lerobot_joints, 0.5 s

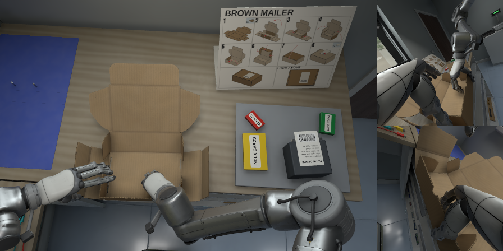R joints 67 38 -110 114 19 -48 82, 484 -14 884, -10 -9 -99, 73 67 -14, 62, tips 12 12 134, 25 91 135, 6 89 135, -11 86 131. L joints 1 42 -18 133 66 -50 -16, 478 151 1020, 17 -45 -88, -51 72 -47, 104, tips 8 18 130, 25 -111 135, 7 -111 135, -11 -111 131. Torso joints 873. Base. Camera 378 -117 1882, 33 2 -94, 6 -100 0
{"right_j1.pos": 67.4, "right_j2.pos": 37.7, "right_j3.pos": -110.4, "right_j4.pos": 114.0, "right_j5.pos": 19.2, "right_j6.pos": -48.2, "right_j7.pos": 82.0, "right_grip.pos": 60, "right_thumb_x.pos": 12.2, "right_thumb_y.pos": 11.8, "right_thumb_z.pos": 134.1, "right_index_x.pos": 24.7, "right_index_y.pos": 91.2, "right_index_z.pos": 134.9, "right_middle_x.pos": 6.3, "right_middle_y.pos": 89.4, "right_middle_z.pos": 135.1, "right_ring_x.pos": -11.4, "right_ring_y.pos": 85.7, "right_ring_z.pos": 131.4, "left_j1.pos": 1.0, "left_j2.pos": 41.8, "left_j3.pos": -18.0, "left_j4.pos": 133.0, "left_j5.pos": 65.8, "left_j6.pos": -49.8, "left_j7.pos": -15.9, "left_grip.pos": 100, "left_thumb_x.pos": 7.7, "left_thumb_y.pos": 18.1, "left_thumb_z.pos": 130.0, "left_index_x.pos": 25.1, "left_index_y.pos": -111.4, "left_index_z.pos": 135.2, "left_middle_x.pos": 6.9, "left_middle_y.pos": -111.1, "left_middle_z.pos": 135.4, "left_ring_x.pos": -11.1, "left_ring_y.pos": -110.5, "left_ring_z.pos": 131.4, "t1.pos": 872.8, "forward.pos": 0.0, "left.pos": 0.0, "turn_left.pos": 0.0}

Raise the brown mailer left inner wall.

{"right_j1.pos": 67.9, "right_j2.pos": 36.8, "right_j3.pos": -111.4, "right_j4.pos": 113.1, "right_j5.pos": 21.6, "right_j6.pos": -48.1, "right_j7.pos": 81.2, "right_grip.pos": 57, "right_thumb_x.pos": 12.2, "right_thumb_y.pos": 14.2, "right_thumb_z.pos": 134.1, "right_index_x.pos": 24.7, "right_index_y.pos": 89.2, "right_index_z.pos": 135.0, "right_middle_x.pos": 6.2, "right_middle_y.pos": 89.1, "right_middle_z.pos": 134.9, "right_ring_x.pos": -11.4, "right_ring_y.pos": 85.5, "right_ring_z.pos": 131.4, "left_j1.pos": 4.9, "left_j2.pos": 33.8, "left_j3.pos": -19.8, "left_j4.pos": 134.7, "left_j5.pos": 45.3, "left_j6.pos": -65.2, "left_j7.pos": 13.2, "left_grip.pos": 100, "left_thumb_x.pos": 8.1, "left_thumb_y.pos": 16.8, "left_thumb_z.pos": 129.9, "left_index_x.pos": 25.1, "left_index_y.pos": -118.2, "left_index_z.pos": 131.3, "left_middle_x.pos": 6.9, "left_middle_y.pos": -118.4, "left_middle_z.pos": 132.4, "left_ring_x.pos": -11.1, "left_ring_y.pos": -119.2, "left_ring_z.pos": 128.2, "t1.pos": 871.6, "forward.pos": 0.0, "left.pos": 0.0, "turn_left.pos": 0.0}
